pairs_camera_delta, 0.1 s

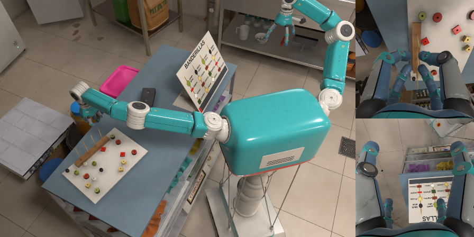R 516 -422 1473, 5 62 78, -97 20 -10, 126, tips 0 -73 123, 72 0 123, 0 72 123, -72 0 123. L -417 12 1444, 5 61 79, 99 -11 2, 20, tips 0 17 123, 16 0 123, 0 -17 123, -16 0 123. Base. Camera 1313, -5 -62 -78

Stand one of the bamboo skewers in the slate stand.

L: position x=+1 y=+0 z=+0 grip=+1 thumb thumb_x=+0 thumb_y=+0 thumb_z=+0 index index_x=+0 index_y=+0 index_z=+0 middle middle_x=+0 middle_y=+0 middle_z=+0 ring ring_x=+0 ring_y=+0 ring_z=+0 | base forward=+0 left=+0 turn_left=+0.0
